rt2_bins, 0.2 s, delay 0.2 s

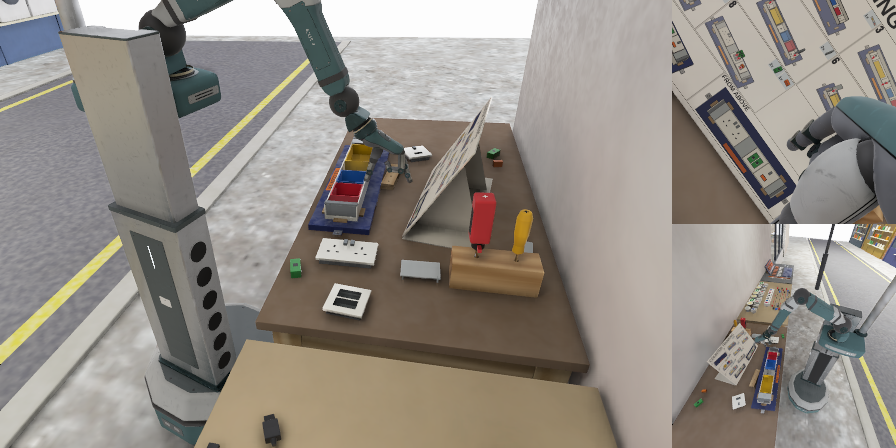R 209 -579 132, -8 -5 -100, 35 -94 2, 70, tips 15 -11 123, 15 103 125, 6 44 74. Base. Camera -801 -999 688, 73 42 -54, 49 -87 -3

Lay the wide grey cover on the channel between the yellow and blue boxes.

0 129 128 129 128 128 128 70 128 128 128 128 128 128 128 128 128 128 128 127
